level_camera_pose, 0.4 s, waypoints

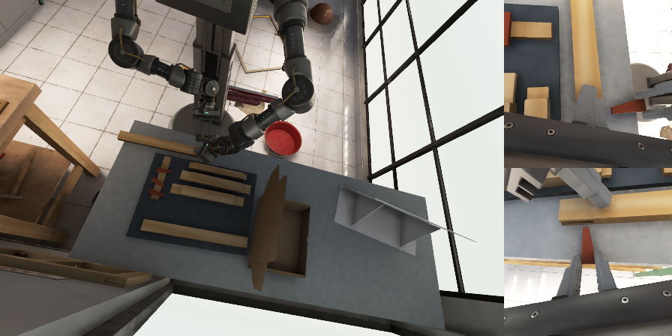R -12 930 552, 4 76 -65, -100 0 -7, 20. L -43 920 462, -57 79 23, 39 1 92, 0. Base. Camera 1803, 20 90 39, 98 -21 0
R497733388504576435400500493020 L489730365443579523539501592000 B500500500

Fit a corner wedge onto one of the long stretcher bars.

R497734386504576436400500493000 L489733366444580523538500592000
